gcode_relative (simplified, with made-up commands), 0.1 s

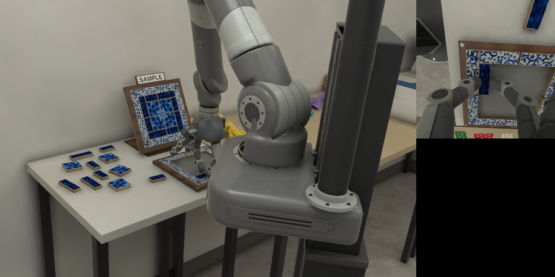R 248 -369 840, 0 0 -100, 77 -63 0, 14, tips 0 -20 176, 30 125 157, 0 17 178, -30 125 157. Base. Camera 53 917 1482, 14 -91 -39, -98 -17 6

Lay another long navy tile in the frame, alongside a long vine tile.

G91 G1 X0.0 Y-0.1 Z6.0 A0.0 B0.0 C0.0 S13.5
M100 (thumb) 0.0 1.9 0.0
